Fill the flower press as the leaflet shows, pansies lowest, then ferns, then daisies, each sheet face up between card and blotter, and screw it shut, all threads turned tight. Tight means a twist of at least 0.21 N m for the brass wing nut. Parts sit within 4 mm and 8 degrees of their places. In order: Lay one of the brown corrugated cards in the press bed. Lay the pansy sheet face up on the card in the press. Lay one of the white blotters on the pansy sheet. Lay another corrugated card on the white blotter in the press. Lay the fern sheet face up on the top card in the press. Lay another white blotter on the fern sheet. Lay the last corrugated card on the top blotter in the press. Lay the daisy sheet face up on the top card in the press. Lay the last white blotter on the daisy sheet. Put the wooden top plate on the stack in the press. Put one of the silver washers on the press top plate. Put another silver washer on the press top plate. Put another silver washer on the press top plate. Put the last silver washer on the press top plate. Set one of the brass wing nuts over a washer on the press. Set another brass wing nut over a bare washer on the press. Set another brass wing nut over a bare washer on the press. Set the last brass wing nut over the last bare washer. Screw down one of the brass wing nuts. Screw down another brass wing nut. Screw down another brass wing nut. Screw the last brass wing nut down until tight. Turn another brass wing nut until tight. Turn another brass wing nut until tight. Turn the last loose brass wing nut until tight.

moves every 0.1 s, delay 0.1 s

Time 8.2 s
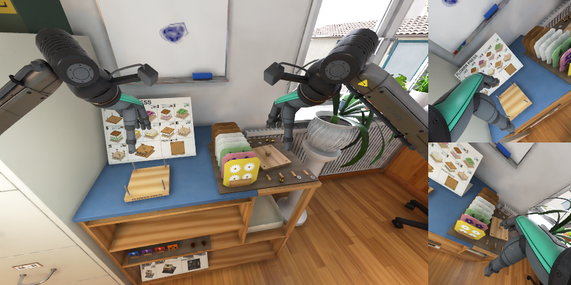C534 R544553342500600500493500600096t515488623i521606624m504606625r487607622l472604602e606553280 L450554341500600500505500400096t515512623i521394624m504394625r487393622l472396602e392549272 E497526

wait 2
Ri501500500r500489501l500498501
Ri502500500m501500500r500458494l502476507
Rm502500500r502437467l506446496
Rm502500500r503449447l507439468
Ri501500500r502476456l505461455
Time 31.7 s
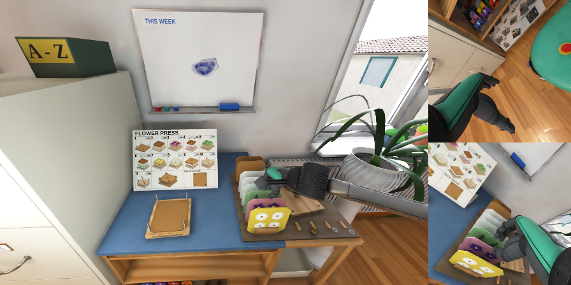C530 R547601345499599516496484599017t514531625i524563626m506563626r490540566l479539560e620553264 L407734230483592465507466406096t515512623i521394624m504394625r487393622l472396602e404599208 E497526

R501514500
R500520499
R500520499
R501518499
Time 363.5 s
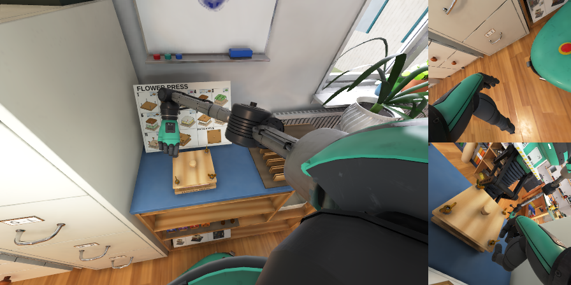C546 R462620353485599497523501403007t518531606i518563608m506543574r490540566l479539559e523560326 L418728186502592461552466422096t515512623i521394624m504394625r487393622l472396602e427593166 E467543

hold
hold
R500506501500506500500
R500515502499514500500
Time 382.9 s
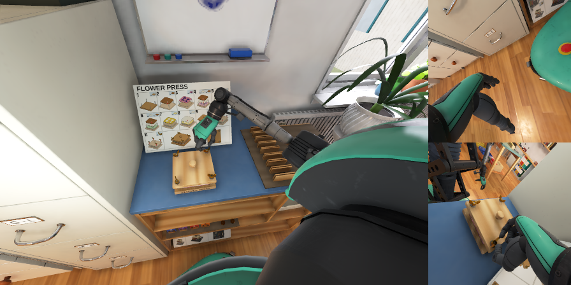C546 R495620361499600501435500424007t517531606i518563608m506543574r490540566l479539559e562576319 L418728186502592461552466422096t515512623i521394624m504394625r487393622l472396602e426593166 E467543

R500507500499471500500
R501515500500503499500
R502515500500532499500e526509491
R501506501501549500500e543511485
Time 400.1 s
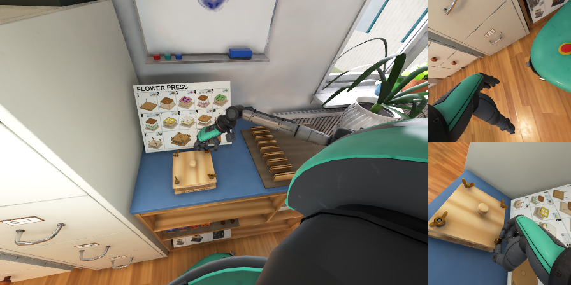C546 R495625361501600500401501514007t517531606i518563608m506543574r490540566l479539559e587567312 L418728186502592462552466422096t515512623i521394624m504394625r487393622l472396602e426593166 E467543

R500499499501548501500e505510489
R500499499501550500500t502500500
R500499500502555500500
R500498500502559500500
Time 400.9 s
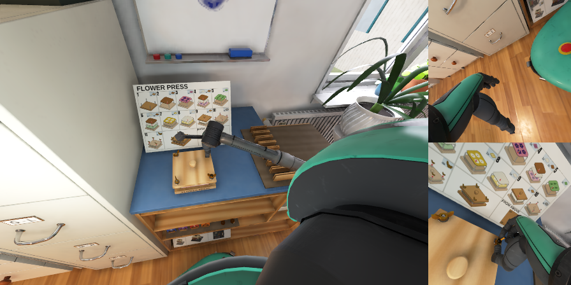C546 R496625360499600499506501600008t519530607i518563608m506543574r490540566l479539559e575586304 L418728186502592461552466422096t515512623i521394624m504394625r487393622l472396602e426593166 E467543

R499485500501517499500
R500482501500485499500t500502499
R501488502500460500500
R501496501500446500500t500501500e553471502
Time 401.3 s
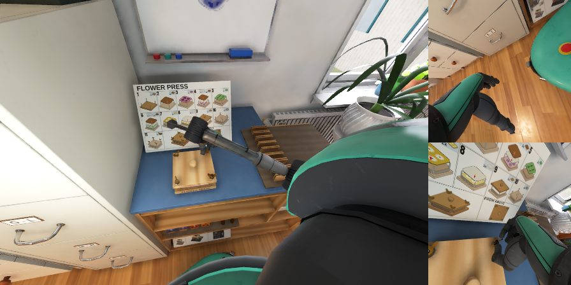C546 R496621360499600500535500594007t518531606i518563608m506543574r490540566l479539559e566589305 L418728186502592461552466422096t515512623i521394624m504394625r487393622l472396602e427593166 E467543

R500499501500441500500e554462503
R499499500499441501500t500499500
R499499500499442501500
R499499500499444501500e523462510
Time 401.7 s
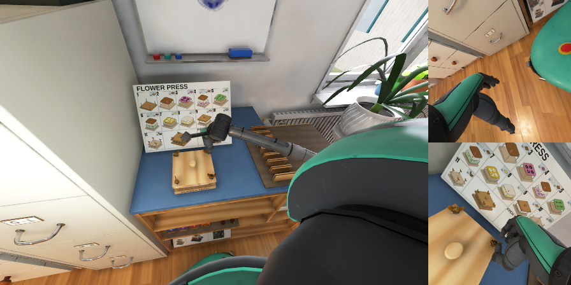C546 R496620360501600500459501591007t518532606i518563608m506543574r490540566l479539559e585576307 L418728186502592461552466422096t515512623i521394624m504394625r487393622l472396602e426593166 E467543

R499499501499447502500e512462515
R499499502499451502500e502470517
R500498503499453502500
R499499501499453501500
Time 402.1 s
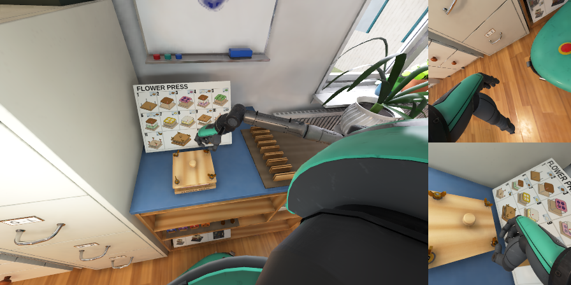C546 R495620360501600500408501539007t518531606i518563608m506543574r490540566l479539559e591562312 L418728186502592462552466422096t515512623i521394624m504394625r487393622l472396602e426593166 E467543

R498498500499450501500
R498499499499446501500
R498499499498442501500
R498500499498440500500
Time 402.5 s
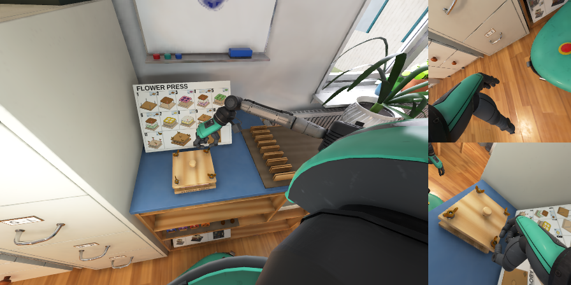C546 R495620360500600501404500471007t518531606i518563608m506543574r490540566l479539559e581566317 L418728186502592461552466422096t515512623i521394624m504394625r487393622l472396602e426593166 E467543

R498499499499440500500
R499499499499440499500
R500499498499449499500
R500499499499470499500
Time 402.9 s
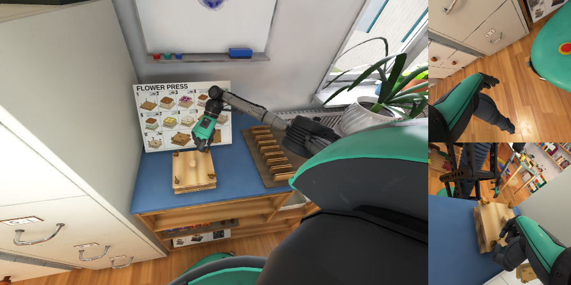C546 R495620360498600501457500409007t518531606i518563608m506543574r490540566l479539559e560567325 L418728186502592461552466422096t515512623i521394624m504394625r487393622l472396602e426593166 E467543

hold
R501499500
hold
R500503500500503499500
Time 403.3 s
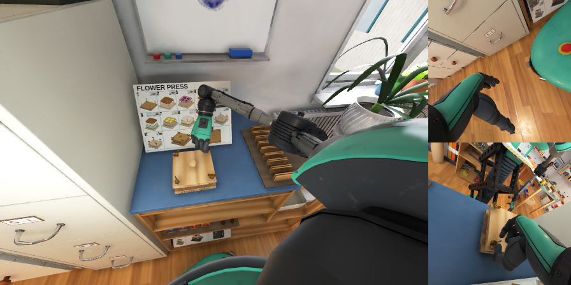C546 R495620360499600500483499402007t518531606i518563608m506543574r490540566l479539559e553566327 L418728186502592461552466422096t515512623i521394624m504394625r487393622l472396602e426593166 E467543

R500512501500510499500e506502497
R500517501501523500500e516505496
R501512501501540500500
R501504500501553500500
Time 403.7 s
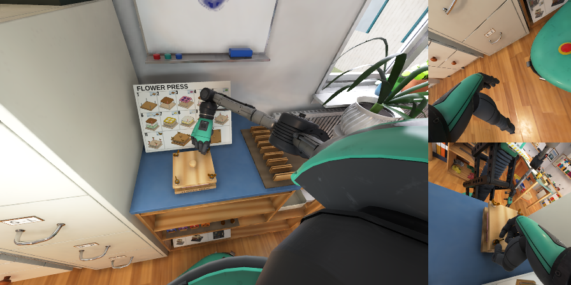C546 R495624360500600500468500405007t518531606i518563608m506543574r490540566l479539559e556567326 L418728186502592461552466422096t515512623i521394624m504394625r487393622l472396602e427593166 E467543

R501500501501559500500
R501499501501560500500
R501499500501560501500t500500501e553488479
R501499500501558501500
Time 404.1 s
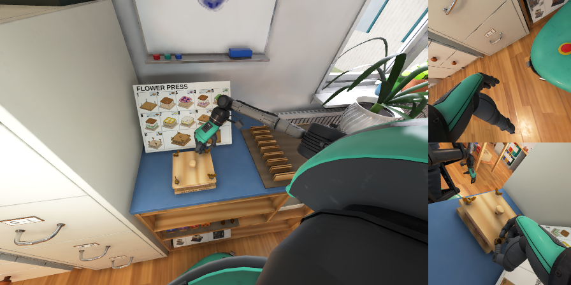C546 R495625361501600500411501455008t517531606i518563608m506543574r490540566l479539559e575569319 L418728186502592462552466422096t515512623i521394624m504394625r487393622l472396602e426593166 E467543

R501499500501554501500
R501500499501550501500e524493486
R500500499501548501500t501501500e513512483
R500500499501549501500e502529479
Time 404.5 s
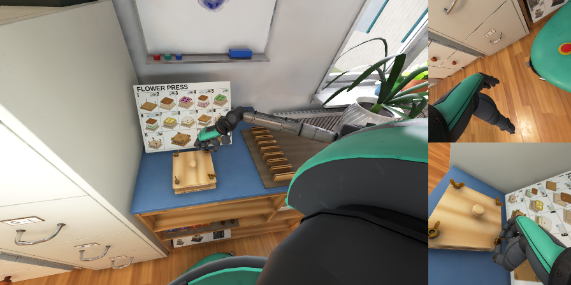C546 R495625361501600499404501529008t517531607i518563608m506543574r490540566l479539559e589564312 L418728186502592462552466422096t515512623i521394624m504394625r487393622l472396602e426593166 E467543

R500499499501552500500
R500499500502556500500
R500499500502559499500
R500499500502560499500t502501499
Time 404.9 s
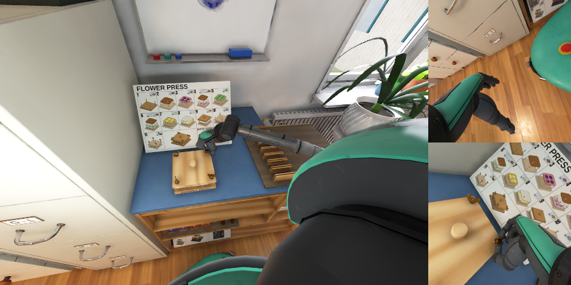C546 R496625360500600499447501585008t517531607i518563608m506543574r490540566l479539559e587576305 L418728186502592461552466422096t515512623i521394624m504394625r487393622l472396602e426593166 E467543

R500498499501560499500
R500499499501561499500
R499494499501547499500
R498485499501517499500t501502499
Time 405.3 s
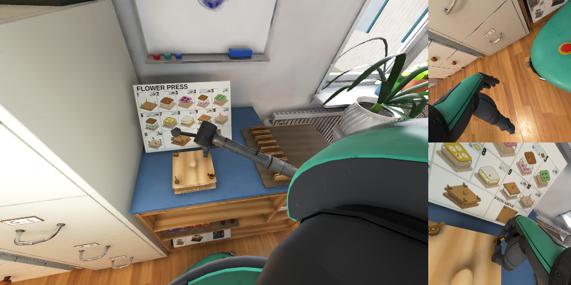C546 R496625360499600499527501596008t518530607i518563608m506543574r490540566l479539559e568591302 L418728186502592462552466422096t515512623i521394624m504394625r487393622l472396602e426593166 E467543

R499482501500485499500
R501488502499460499500
R502497501499446499500t499500500e554472504
R501500500499440500500
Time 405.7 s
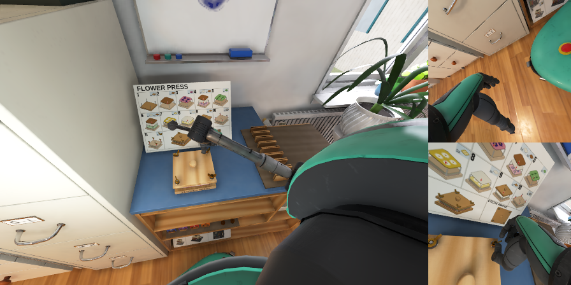C546 R496620360500600500520500598006t519532606i518563608m506543574r490540566l479539559e569590303 L418728186502592461552466422096t515512623i521394624m504394625r487393622l472396602e427593166 E467543

R499499500499439501500
R498499500499440501500
R499499501499442501500t500499500
R499499502499446502500
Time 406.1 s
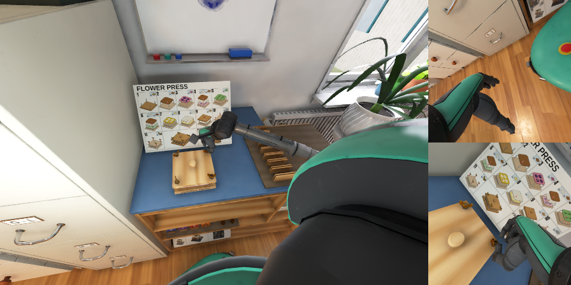C546 R495620360501600499441501580007t518532606i518563608m506543574r490540566l479539559e588575306 L418728186502592462552466422096t515512623i521394624m504394625r487393622l472396602e426593166 E467543

R500498502499448502500
R499499501499448502500
R499499501499446502500
R498499500499444501500
